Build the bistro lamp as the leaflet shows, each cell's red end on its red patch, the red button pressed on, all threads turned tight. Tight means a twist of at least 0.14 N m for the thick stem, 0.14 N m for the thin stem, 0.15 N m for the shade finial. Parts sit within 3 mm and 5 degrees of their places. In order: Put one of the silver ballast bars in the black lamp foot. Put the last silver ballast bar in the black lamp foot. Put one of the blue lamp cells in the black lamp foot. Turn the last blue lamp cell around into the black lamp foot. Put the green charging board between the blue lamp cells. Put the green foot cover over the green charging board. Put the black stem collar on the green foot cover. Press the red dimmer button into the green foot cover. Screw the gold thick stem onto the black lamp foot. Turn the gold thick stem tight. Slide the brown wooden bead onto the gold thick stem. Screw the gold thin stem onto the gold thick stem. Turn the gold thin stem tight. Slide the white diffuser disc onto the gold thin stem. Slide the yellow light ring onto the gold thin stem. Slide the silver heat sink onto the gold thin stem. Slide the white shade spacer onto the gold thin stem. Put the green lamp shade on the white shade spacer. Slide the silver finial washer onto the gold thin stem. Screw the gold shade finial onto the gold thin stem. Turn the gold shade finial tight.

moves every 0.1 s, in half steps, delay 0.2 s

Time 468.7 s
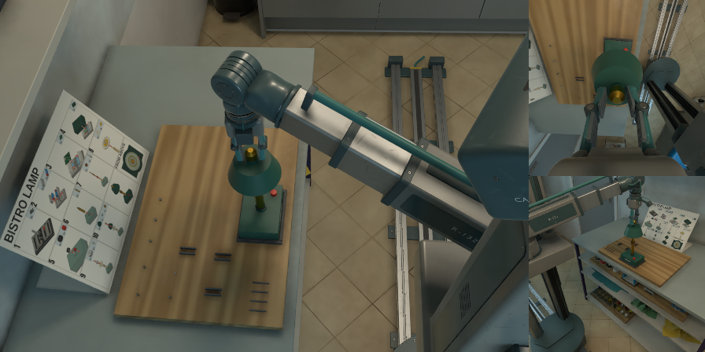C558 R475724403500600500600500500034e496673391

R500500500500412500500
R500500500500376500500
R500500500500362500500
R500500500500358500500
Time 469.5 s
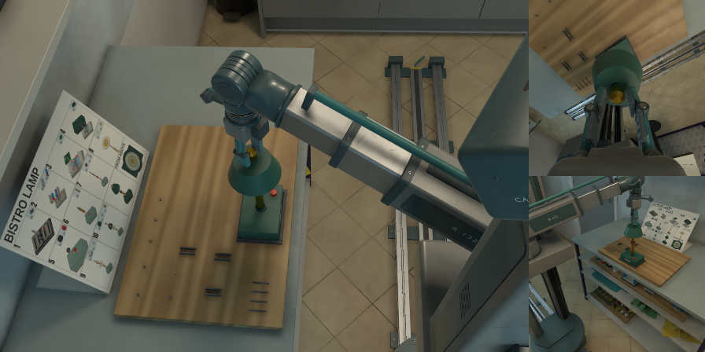C558 R475724403500600500551500586034e496673391

R500500500500356500500
R500500500502354499500
R500500500502354499500
R500500500500354500500
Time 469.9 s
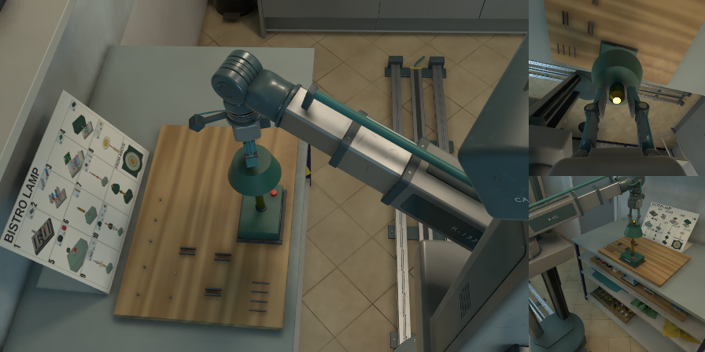C558 R475724403500600500476500597034e496673392

R500500500500356500500
R500500500500356500500
R500500500500356500500
R500500500500356500500
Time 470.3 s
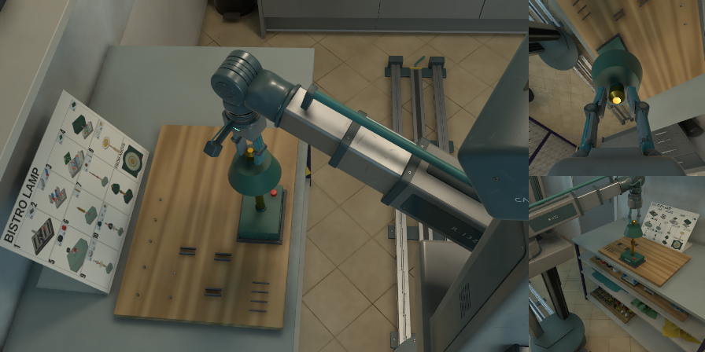C558 R475724403500600500414500551034e496673391

R500500500500356500500
R500500500500356500500
R500500500500362500481
R500500500500394500500
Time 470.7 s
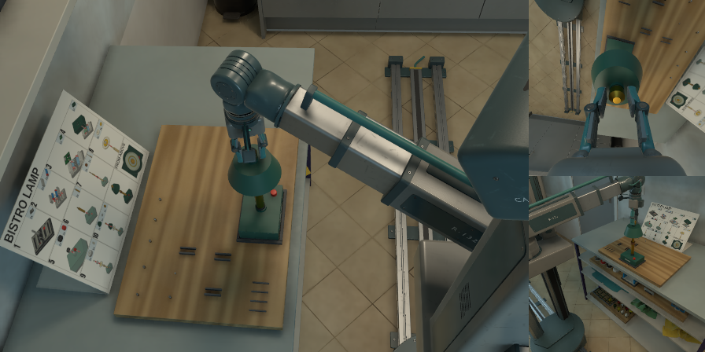C558 R475724403500600500403500475034e496673391

R500500500500432500500
hold
hold
hold
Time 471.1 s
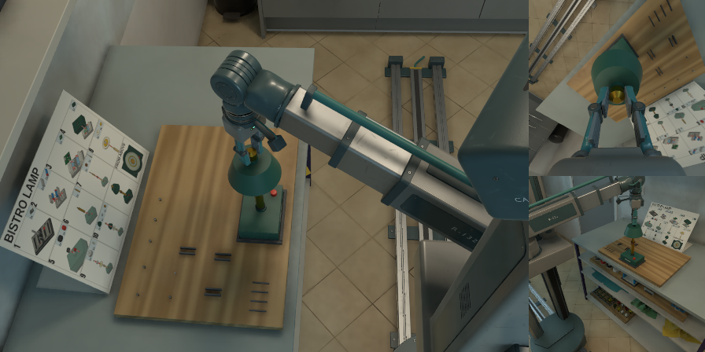C558 R475724403500600500431500428025e496673391

hold
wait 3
R500500500500546500500
R500500500500592500500
R500500500500630500500
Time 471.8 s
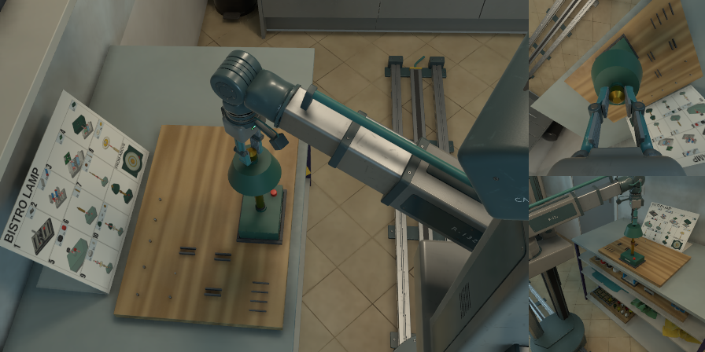C558 R475724403500600500433500426025e496673391

R500500500500644500500
R500500500500650500500
R500500500500652500500
R500500500500652500500
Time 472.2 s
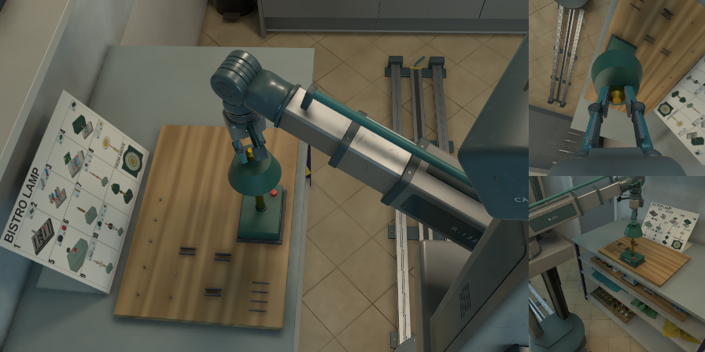C558 R475724403500600500404500473025e496673391

R500500500500652500500
R500500500500652500500
R500500500500654500500
R500500500500654500500
